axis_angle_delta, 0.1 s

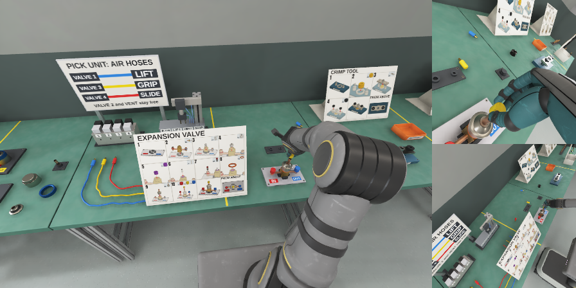R 484 -214 151, 19 8 -98, 37 -93 0, 11, tips 13 26 104, 18 49 105, 3 50 104. Base. Camera 19 150 737, 69 -8 -72, -11 -99 0

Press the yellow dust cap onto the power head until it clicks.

position: -0.1 -0.1 -0.9; gripper: 0.0; thumb: 0.2 1.4 -0.4; index: -0.1 -1.0 -0.4; middle: 0.0 -0.3 -0.1
base: 0.0 0.0 0.0
